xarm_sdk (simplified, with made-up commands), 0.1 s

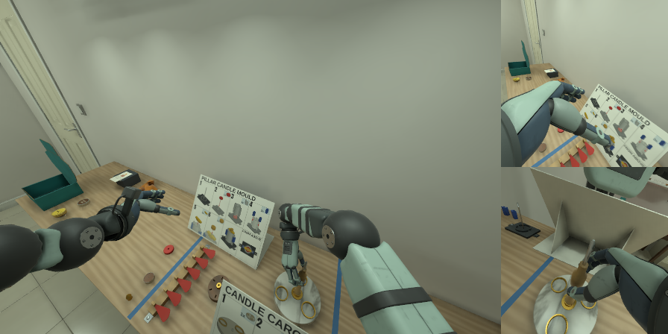R 449 -137 153, -25 -47 -85, -89 46 0, 38, tips 13 14 105, 20 65 106, 5 65 105, -8 34 56. L 454 252 440, 63 -55 -55, -66 -75 0, 81, tips 13 10 103, 18 -89 104, 3 -89 105, -11 -90 102. Base. Camera 145 9 746, 85 7 -51, 8 -100 0
right.set_servo_cartesian([448.7, -136.9, 153.1, -179.8, -32.3, -117.7])
right.set_gripper_position(405)
right.move_thumb(12.6, 13.9, 104.7)
right.move_index(20.4, 65.1, 105.7)
right.move_middle(5.0, 64.7, 105.3)
right.move_ring(-8.4, 33.5, 55.5)
left.set_servo_cartesian([453.8, 251.9, 439.7, 179.7, -56.7, -40.8])
left.set_gripper_position(850)
left.move_thumb(12.6, 10.3, 103.3)
left.move_index(17.8, -89.0, 104.3)
left.move_middle(3.4, -89.5, 105.3)
left.move_ring(-10.6, -90.1, 102.1)
base.move(0.0, 0.0, 0.0)

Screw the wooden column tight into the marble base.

right.set_servo_cartesian([448.5, -136.8, 153.1, -179.7, -32.3, -117.9])
right.set_gripper_position(359)
right.move_thumb(12.6, 17.9, 104.7)
right.move_index(20.4, 61.1, 105.7)
right.move_middle(5.0, 61.7, 105.3)
right.move_ring(-8.4, 33.5, 55.6)
left.set_servo_cartesian([453.6, 252.1, 439.8, 179.8, -56.7, -40.8])
